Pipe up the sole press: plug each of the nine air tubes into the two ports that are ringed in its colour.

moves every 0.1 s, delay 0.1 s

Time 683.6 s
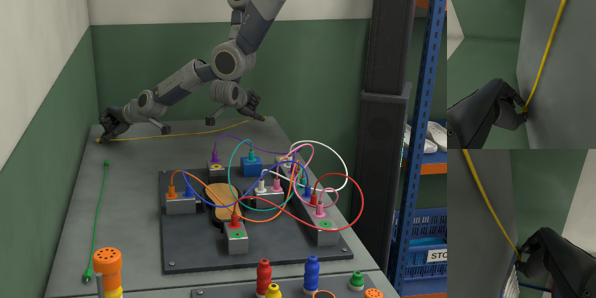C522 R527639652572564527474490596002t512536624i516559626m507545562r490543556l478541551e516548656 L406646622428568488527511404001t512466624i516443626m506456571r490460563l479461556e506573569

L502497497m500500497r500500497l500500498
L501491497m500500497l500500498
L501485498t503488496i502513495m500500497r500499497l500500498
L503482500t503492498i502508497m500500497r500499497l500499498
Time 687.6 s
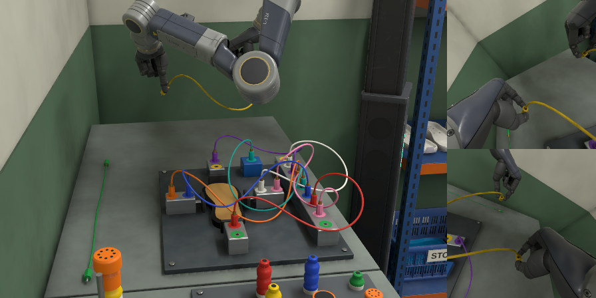C522 R509592600495599487401497516002t512536624i516559625m507545562r490543555l477542551e506504661 L462591575520598509521504402003t513467625i516443626m506455563r490457556l478458551e518569511

R515503472487486500500e503523514 L520503483501502488500t502489497
R516503473487486500500t502511496i502490497e503518508 L520503483501502488500
R518505473488486499500t502513495i502488496e502515504 L520505482501502488500
R520506474488486498500t502515495i502486496e504519508 L520506482501502488500e508498494
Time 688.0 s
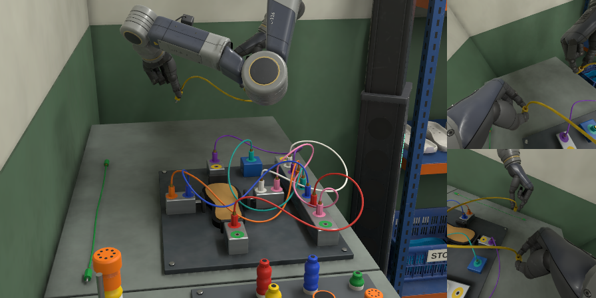C522 R515593587501595468400499494002t512536624i516559625m507545562r490543555l477542551e506513665 L471593567537592510520503402003t513467625i516443626m506455563r490457556l478458551e523569509

R523507474488486497500t502516494i502484494e508528514 L520507482501502488500e507496492
R524508476488486497500t503518493i503482493 L520508483501502488500e507492487
R525511477488486497500t504519493i504481492 L521511484501501488500e506488482
R526515478488486496500 L521515482500501488500e505486480
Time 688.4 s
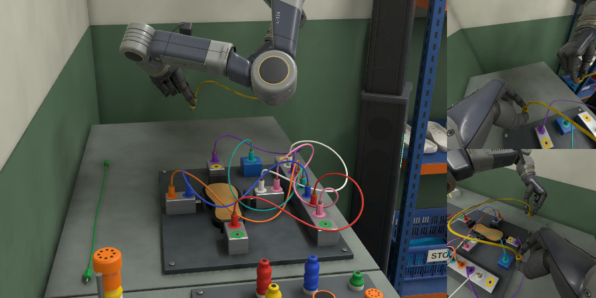C522 R525596575513588454404500473001t511537623i516559626m507545562r490543555l477542551e509523668 L481596559554584511517502402003t513467625i516443626m506455563r490457556l478458551e527568506

R526523479489487495500 L521523481500502489500e505487484
R524532481491488495500i501483493e519543509 L520531482501502490500e504488487
R517540486494492497500e525548509 L516539487501501494500t501489496i502511496e502494493
R508545492t508519493 L511544492500500498500e501503503
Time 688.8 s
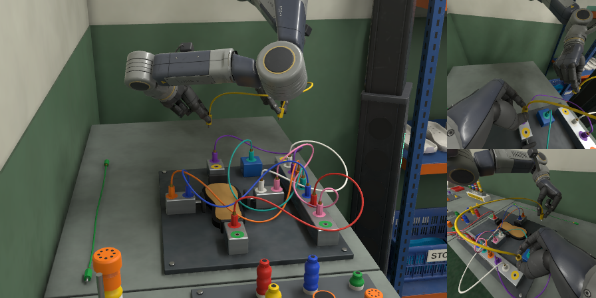C522 R537606565529578445411501454000t509537623i519558625m507545562r490543555l477542551e514538670 L490606551567573511515500401003t513467625i516443626m506455563r490457556l478458551e530562498

R502545496 L507544497t501487496i502513496e498508509
R501541499 L503540499t502484495i502514495
R501527500 L501527500t503483495i503516494
R501510501t508518494 L501510501t504481494i503518493
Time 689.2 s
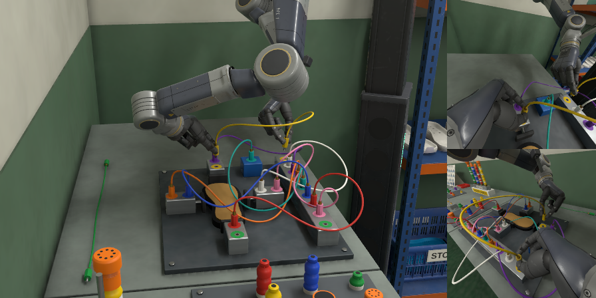C522 R539625562531577444413500452000t510537623i519558625m507545562r490543555l477542551e524554671 L493625549569571511515500401002t511466624i516443626m506455563r490457556l478458551e529565501

Rt508516495i499486495 Lt504481493i503518492
Rt508511497i498492497 Lt504486496i502512495
Rt508509498i499493498 Lt504489497i502509497
R501500500t505509497 L501499500
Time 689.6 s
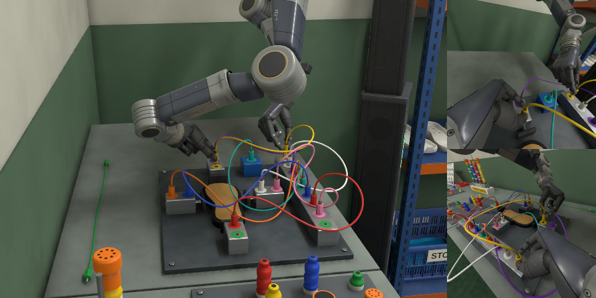C522 R539627562531577444412500452001t512536624i516559626m507545562r490543555l477542551e525556671 L493627549569572511515500401002t511466624i516444626m506455563r490457556l478458551e528565502

Rt502509497
Rt500509497i501491497 Lt503490497
hold
hold
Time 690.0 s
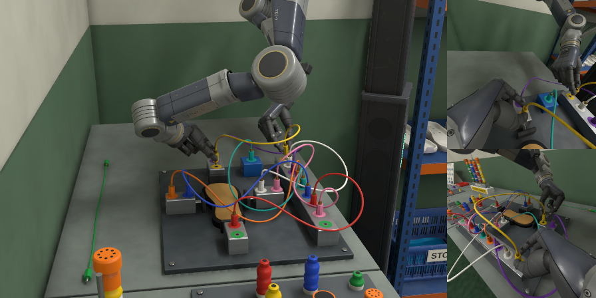C522 R539628562531577444412500452001t516536624i516560626m507545562r490543555l477542551e525556671 L493627549569572511515500401002t512466624i517443626m506455563r490457556l478458551e528565502

hold
Rt499508497
hold
hold
